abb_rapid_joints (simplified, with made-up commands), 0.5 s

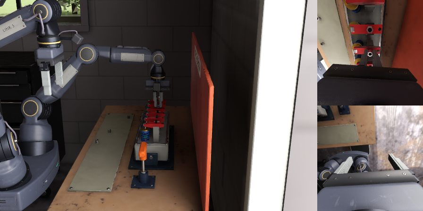R joints -114 15 -118 71 -8 114 -7, 309 -275 437, 0 0 -100, 0 -100 0, 110. L joints -5 44 -16 49 -9 86 78, 605 303 190, 0 0 -100, 99 -10 0, 14. Torso joints 587. Base. Camera 672 -1368 738, -4 95 -32, 100 4 -1
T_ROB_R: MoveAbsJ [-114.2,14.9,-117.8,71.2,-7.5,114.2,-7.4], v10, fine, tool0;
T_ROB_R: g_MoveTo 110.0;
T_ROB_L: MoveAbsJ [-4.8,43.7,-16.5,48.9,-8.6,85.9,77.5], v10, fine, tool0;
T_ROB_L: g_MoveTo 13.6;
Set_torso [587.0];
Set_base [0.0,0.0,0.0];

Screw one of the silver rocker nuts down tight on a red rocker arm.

T_ROB_R: MoveAbsJ [-114.1,14.9,-117.6,71.2,-7.6,114.2,-7.3], v10, fine, tool0;
T_ROB_L: MoveAbsJ [-0.1,43.4,-5.7,48.8,-16.1,86.7,19.1], v100, fine, tool0;
T_ROB_L: g_MoveTo 0.0;
